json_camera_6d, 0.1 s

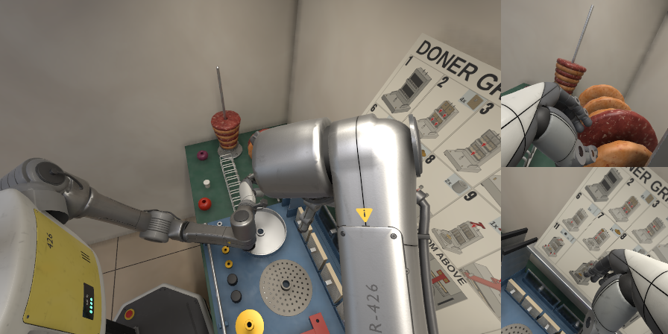R 144 77 441, 4 66 75, 88 -37 28, 104, tips 9 -10 133, 25 112 135, 7 113 135, -11 113 131. L 54 63 944, 65 -15 74, 59 71 -38, 29, tips 15 -28 134, 25 -73 135, 7 -73 136, -12 -74 131. Base. Camera 899, -4 -66 -75
{"right": {"position": [0.144, 0.077, 0.441], "rotation": [-0.465, -0.655, 0.596, 0.884, -0.374, 0.279], "gripper": 0.104, "thumb": [0.009, -0.010, 0.133], "index": [0.025, 0.112, 0.135], "middle": [0.007, 0.113, 0.135], "ring": [-0.011, 0.113, 0.131]}, "left": {"position": [0.054, 0.063, 0.944], "rotation": [0.472, -0.686, -0.554, 0.591, 0.712, -0.378], "gripper": 0.029, "thumb": [0.015, -0.028, 0.134], "index": [0.025, -0.073, 0.135], "middle": [0.007, -0.073, 0.136], "ring": [-0.012, -0.074, 0.131]}, "base": [0.000, 0.000, 0.000]}

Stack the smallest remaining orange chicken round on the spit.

{"right": {"position": [0.143, 0.077, 0.441], "rotation": [-0.466, -0.655, 0.595, 0.884, -0.374, 0.280], "gripper": 0.104, "thumb": [0.009, -0.010, 0.133], "index": [0.025, 0.112, 0.135], "middle": [0.007, 0.113, 0.135], "ring": [-0.011, 0.114, 0.131]}, "left": {"position": [0.075, 0.066, 0.956], "rotation": [0.472, -0.686, -0.554, 0.589, 0.713, -0.381], "gripper": 0.029, "thumb": [0.015, -0.028, 0.134], "index": [0.025, -0.073, 0.135], "middle": [0.007, -0.073, 0.136], "ring": [-0.012, -0.074, 0.131]}, "base": [0.000, 0.000, 0.000]}
